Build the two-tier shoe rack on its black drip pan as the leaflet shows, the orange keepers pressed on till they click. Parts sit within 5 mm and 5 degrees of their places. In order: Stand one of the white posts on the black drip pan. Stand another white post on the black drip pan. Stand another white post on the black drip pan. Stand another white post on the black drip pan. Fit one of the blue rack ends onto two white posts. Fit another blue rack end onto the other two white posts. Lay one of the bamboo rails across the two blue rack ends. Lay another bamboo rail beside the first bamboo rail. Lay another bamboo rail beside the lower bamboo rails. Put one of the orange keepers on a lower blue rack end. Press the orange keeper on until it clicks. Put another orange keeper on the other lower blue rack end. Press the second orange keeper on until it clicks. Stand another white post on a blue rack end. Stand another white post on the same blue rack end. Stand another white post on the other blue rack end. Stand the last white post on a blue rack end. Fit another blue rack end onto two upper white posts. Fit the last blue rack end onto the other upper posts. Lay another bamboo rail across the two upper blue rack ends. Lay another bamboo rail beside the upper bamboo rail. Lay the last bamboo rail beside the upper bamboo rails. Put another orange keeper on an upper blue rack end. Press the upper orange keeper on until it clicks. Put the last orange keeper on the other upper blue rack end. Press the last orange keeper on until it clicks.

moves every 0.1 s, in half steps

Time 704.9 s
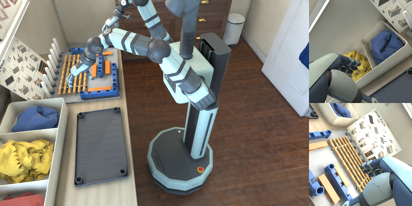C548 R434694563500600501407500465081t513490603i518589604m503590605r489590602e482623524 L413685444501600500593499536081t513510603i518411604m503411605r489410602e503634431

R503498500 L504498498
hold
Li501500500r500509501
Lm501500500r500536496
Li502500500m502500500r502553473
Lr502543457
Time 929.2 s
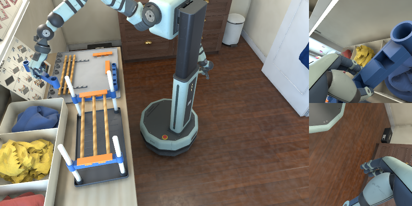C548 R599830623542584534414525545081t513490603i518589604m503590605r489590602e564726612 L364683451500600500545500589018t511479604i519449605m507448605r492464547e428608519

L506468414500462500500
L508470418500464500500
L508474424499466502500
L507480441499474502500
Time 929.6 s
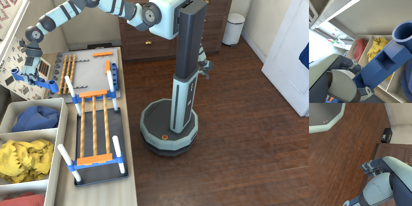C548 R599830623542584534414525545081t513490603i518589604m503590605r489590602e564726612 L365678437500600500523500597018t511479604i520449605m509448605r492464547e426616510

L506484461500482500500
L505488481500490500500t506469487
hold
L503498503
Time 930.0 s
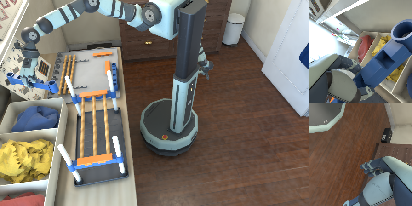C548 R599830623542584534414525545081t513490603i518589604m503590605r489590602e564726612 L366676431500600500514500599018t513479604i520449605m509448605r492464547e425620505

hold
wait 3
L503496503
hold
Lt506468487i498513495m495516492
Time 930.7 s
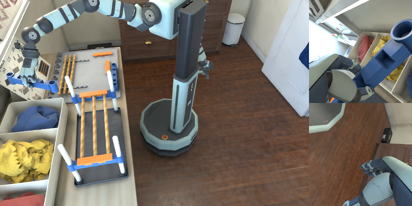C548 R599830623542584534414525545081t513490603i518589604m503590605r489590602e564726612 L366676431500600500515500599018t513479604i520449605m509448605r492464547e425619506

L503498503
hold
B498501504
Lt501468487i498515494m503512493 B493503516
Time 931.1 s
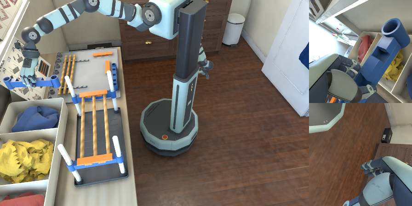C548 R599830623542584534414525545081t513490603i518589604m503590605r489590602e564726612 L366676431500600500515500599017t517479605i520448605m501451604r492464547e426619505

B485506534
Lt498469487 B477508550
B471510562
B468512569
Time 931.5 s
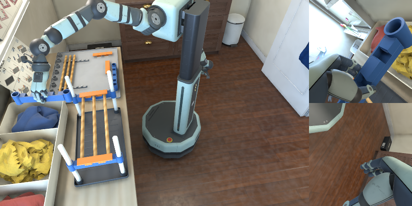C548 R596830624538584538410525536081t513490603i518589604m503590605r489590602e564726608 L385676409500600500504500600018t517479604i520448605m505450604r492464547e440619485

B468512570
B470511565
B475508554
B482506541
